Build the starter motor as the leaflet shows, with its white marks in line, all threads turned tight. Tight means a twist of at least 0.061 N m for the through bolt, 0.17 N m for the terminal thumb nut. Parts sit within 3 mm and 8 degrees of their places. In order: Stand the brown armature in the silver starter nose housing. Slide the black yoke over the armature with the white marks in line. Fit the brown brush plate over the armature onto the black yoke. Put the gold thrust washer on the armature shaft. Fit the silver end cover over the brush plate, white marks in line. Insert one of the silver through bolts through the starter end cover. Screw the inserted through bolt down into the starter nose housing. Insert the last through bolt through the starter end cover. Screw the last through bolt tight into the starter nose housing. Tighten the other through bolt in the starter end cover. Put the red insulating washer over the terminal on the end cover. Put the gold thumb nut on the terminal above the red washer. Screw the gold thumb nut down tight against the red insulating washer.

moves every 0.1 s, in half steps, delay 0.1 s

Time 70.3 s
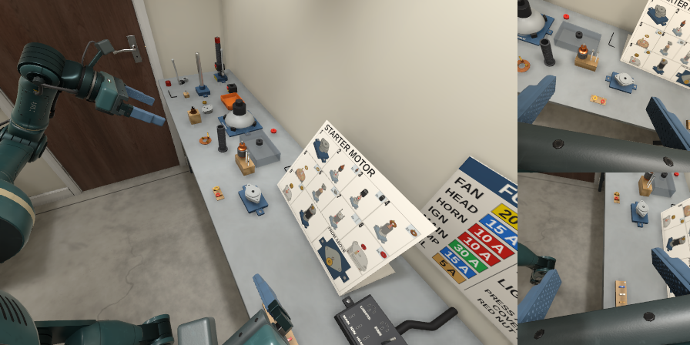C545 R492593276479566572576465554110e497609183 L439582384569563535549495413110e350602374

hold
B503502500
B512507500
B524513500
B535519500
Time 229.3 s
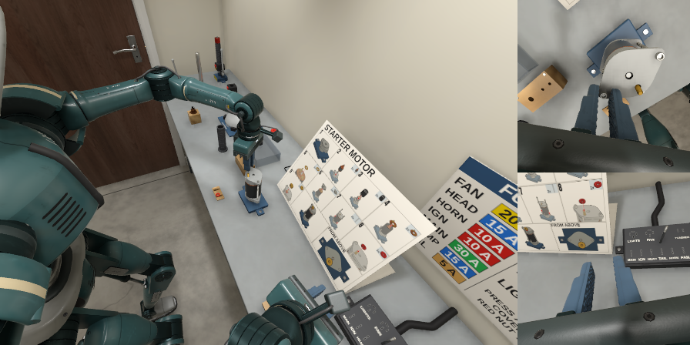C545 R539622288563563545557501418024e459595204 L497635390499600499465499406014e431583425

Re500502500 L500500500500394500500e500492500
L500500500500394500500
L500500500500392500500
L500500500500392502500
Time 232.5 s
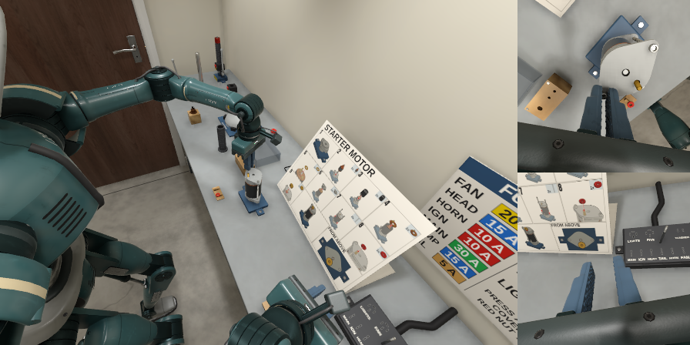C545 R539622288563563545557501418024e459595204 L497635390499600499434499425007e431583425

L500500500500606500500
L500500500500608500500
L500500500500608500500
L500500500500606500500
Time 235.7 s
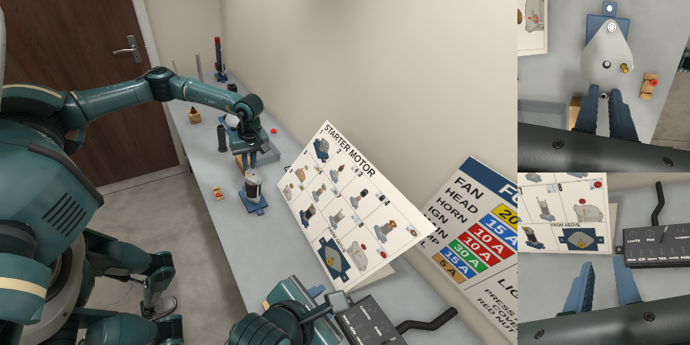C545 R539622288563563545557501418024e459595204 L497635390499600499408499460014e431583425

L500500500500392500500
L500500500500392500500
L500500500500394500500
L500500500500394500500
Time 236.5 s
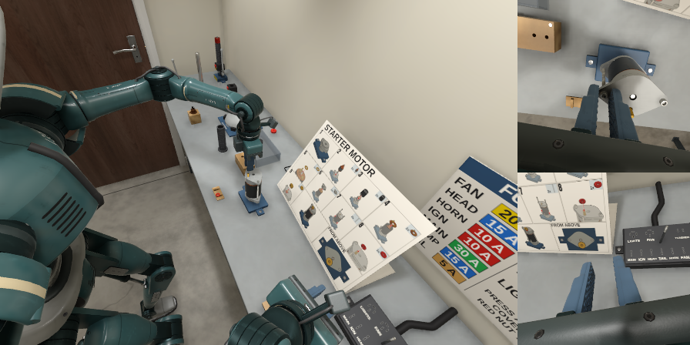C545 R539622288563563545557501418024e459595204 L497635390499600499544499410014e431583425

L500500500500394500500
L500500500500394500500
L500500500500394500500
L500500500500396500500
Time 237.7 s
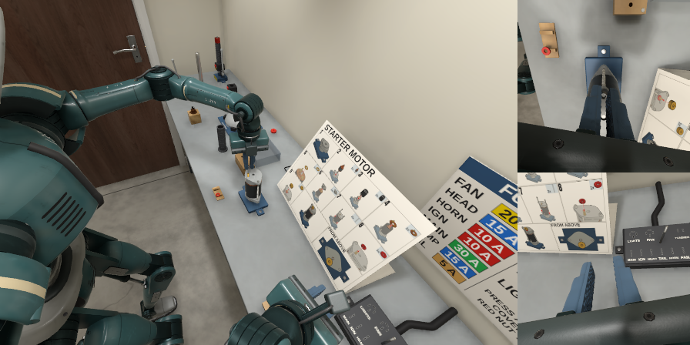C545 R539622288563563545557501418024e459595204 L497635390499600499598501521007e431583425

L500500500500502500500
L500500500500536500500
L500500500500580500500
L500500500500602500500
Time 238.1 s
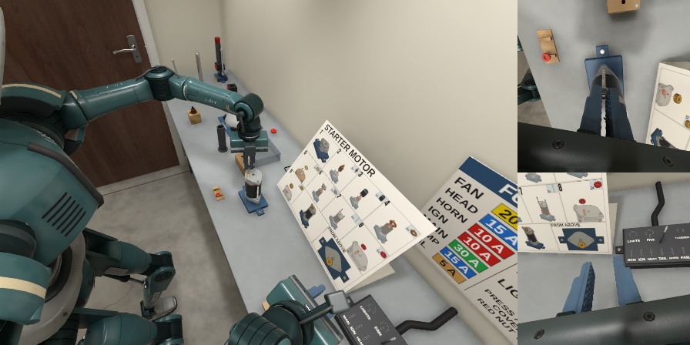C545 R539622288563563545557501418024e459595204 L497635390499600499600501501007e431583425

L500500500500606500500
L500500500500606500500
L500500500500606500500
L500500500500606500500
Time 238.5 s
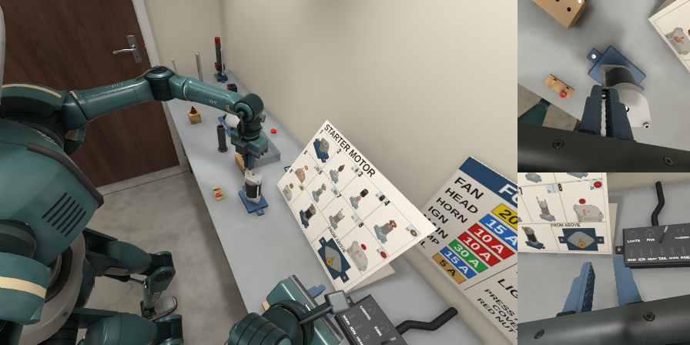C545 R539622288563563545557501418024e459595204 L497635390499600499571500430007e431583425

L500500500500606500500
L500500500500608500500
L498500500500608500500
L498500500500608500500
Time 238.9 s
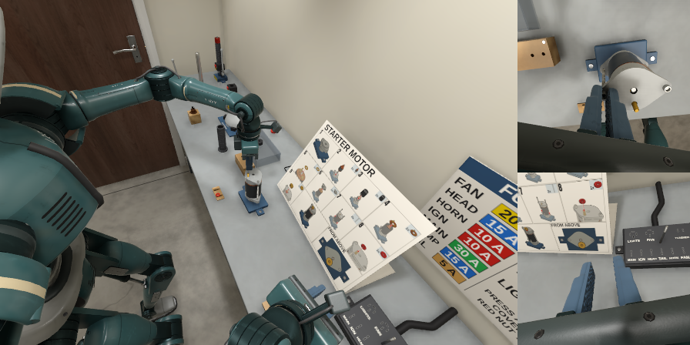C545 R539622288563563545557501418024e459595204 L497635390500600499498499400007e431583425

L498500500500606500500
L498500500500606500500
L500500500500606500500
L500500500500606500500
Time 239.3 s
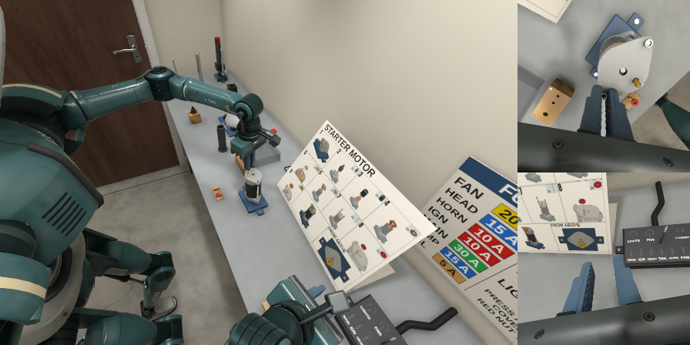C545 R539622288563563545557501418024e459595204 L497635390500600499427499432007e431583425

L500500500500608500500
L500500500500608500500
L500500500500606500500
L500500500500606500500
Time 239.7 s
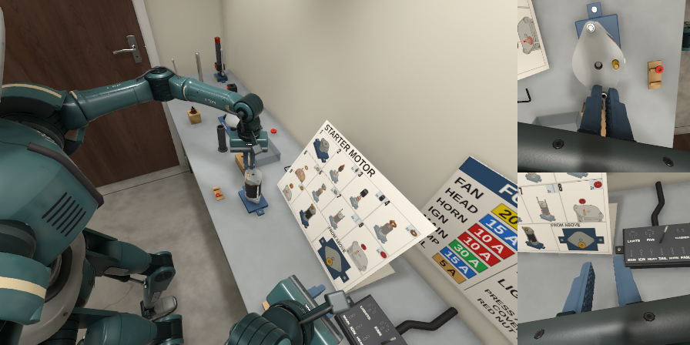C545 R539622288563563545558501418024e459595204 L497635390500600499400500506007e431583425

L500500500500608500500
L500500500500608500500
L500500500500606500500
L500500500500606500500
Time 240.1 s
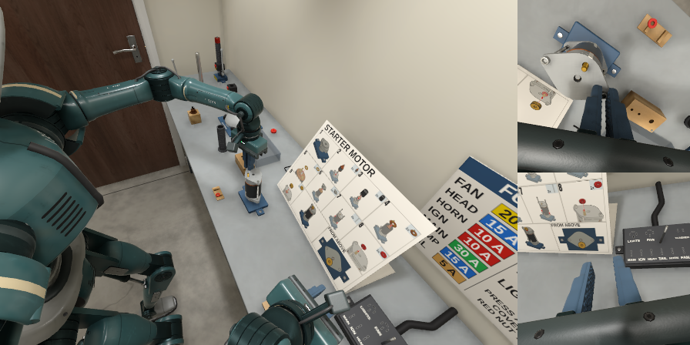C545 R539622288563563545558501418024e459595204 L497635390499600499435500576007e431583425

L500500500500608500500
L500502500500608500500
L500502500500604500500
L500502500500570500500
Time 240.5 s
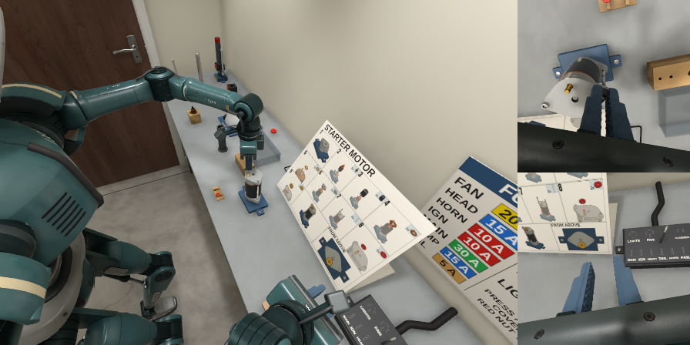C545 R539622288563563545558501418024e459595204 L497635390500600499509501600007e431584425

L500502500500528500500
L500502500500506500500
hold
L500502500500500500510
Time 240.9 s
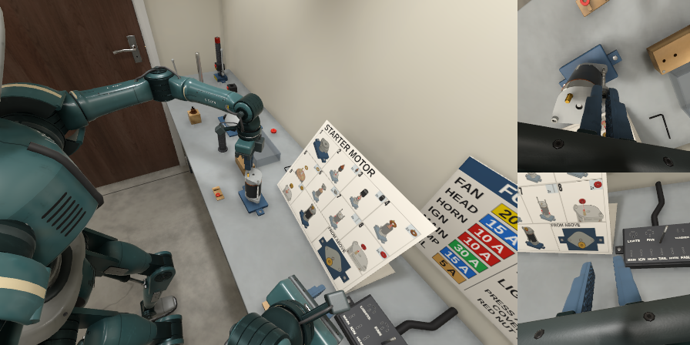C545 R539622288563563545557501418024e459595204 L497635390500600499531501595007e431584425

L500502500500500500507
hold
hold
L500502500500496500500
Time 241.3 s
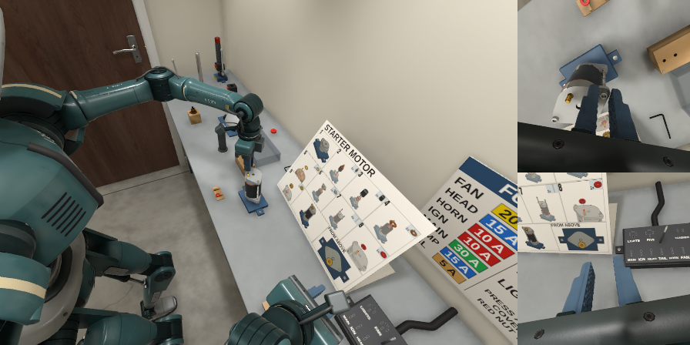C545 R539622288563563545557501418024e459595204 L497635390500600499531501595014e431584425

L500502500500464500500
L500502500500424500500
L500502500500402500500
L502502500500396500500
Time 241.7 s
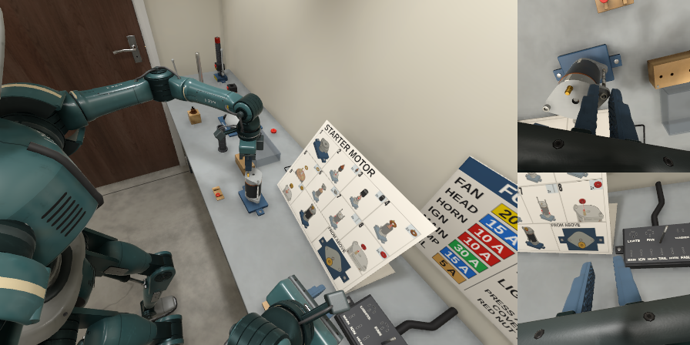C545 R539622288563563545558501418024e459595204 L497635390500600499494501600014e431584425

L502502501500394500500e502494500
L502502501500394500500
L500502502500396500500
L500502502500396500500
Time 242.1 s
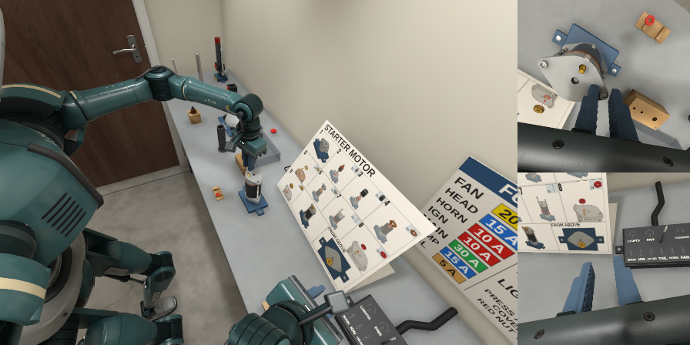C545 R539622288563563545557501418024e459595204 L497635390499600499425500566014e431583425

L502502501500396500500
L502502501500396500500
L500502502500396500500
L500502502500396500500
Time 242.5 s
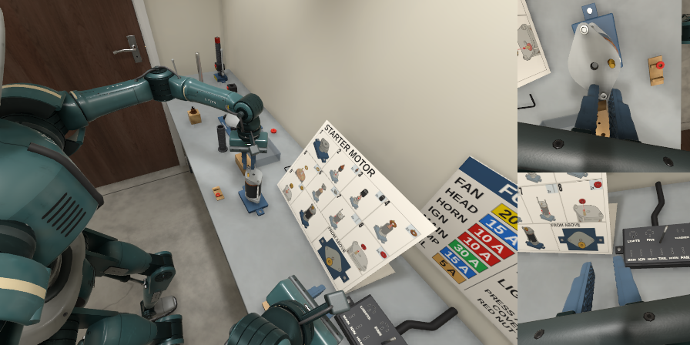C545 R539622288563563545557501418024e459595204 L497635390500600499400499494014e431583425

L500502500500396500500
L500500500500394502500
L500500500500394502500e502494500
L500502500500398500500
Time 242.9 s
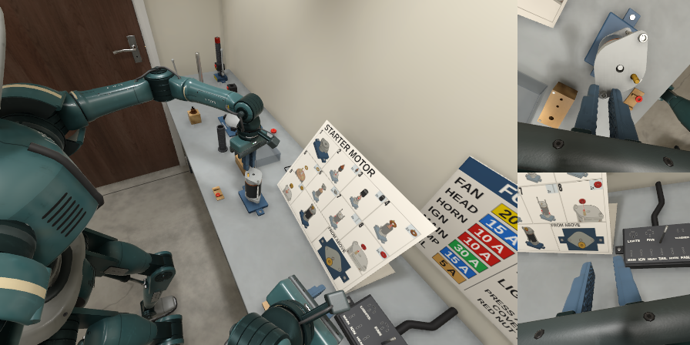C545 R539622288563563545557501418024e459595204 L497635390499600499434498425014e431584425

L500502500500432500500
L500500500500474500500
hold
hold
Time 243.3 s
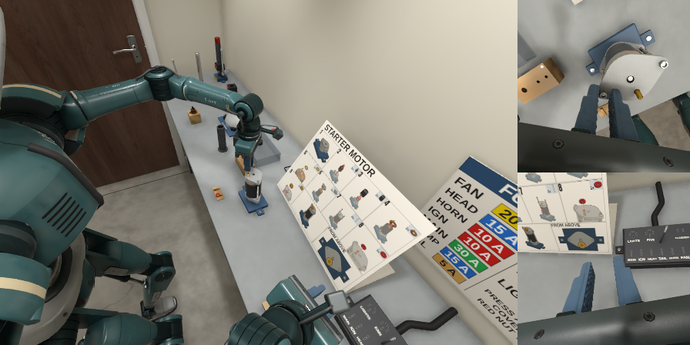C545 R539622288563563545558501418024e459595204 L497635390499600499469499405014e431583425

L500500500500500500486
hold
hold
hold
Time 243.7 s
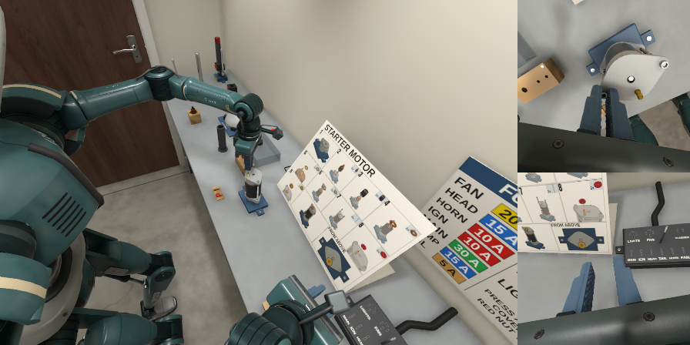C545 R539622288563563545558501418024e459595204 L497635390499600499469499405007e431583425

L500502500500512500500
L500502500500540500500
L500502500500560500500
L500502500500562500500
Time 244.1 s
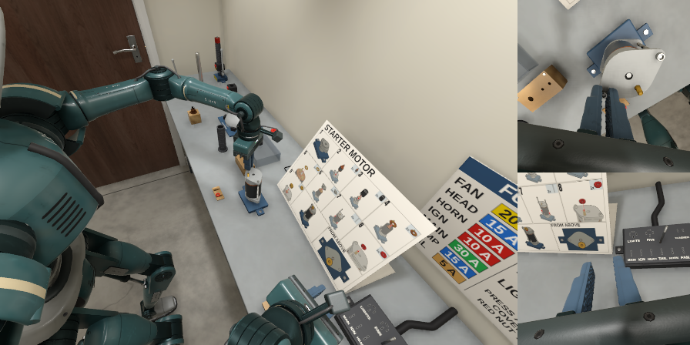C545 R539622288563563545557501418024e459595204 L497635390499600499451499413007e431583425

L500502500500556500500
L500502500500552500500
L500502500500550500500
L500502500500552500500
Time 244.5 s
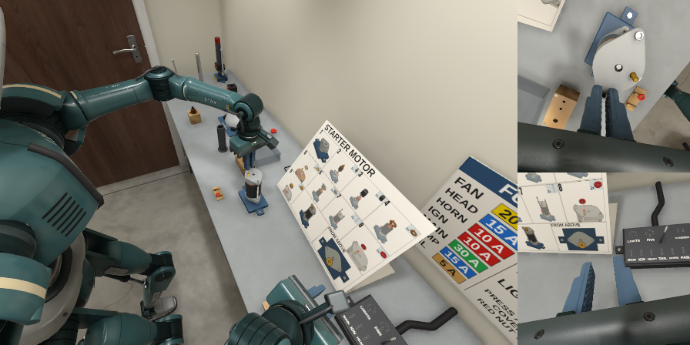C545 R539622288563563545558501418024e459595204 L497635390500600499420499440007e431583425

L500502500500552500500
L500502500500552500500
L500502500500552500500
L500502500500552500500
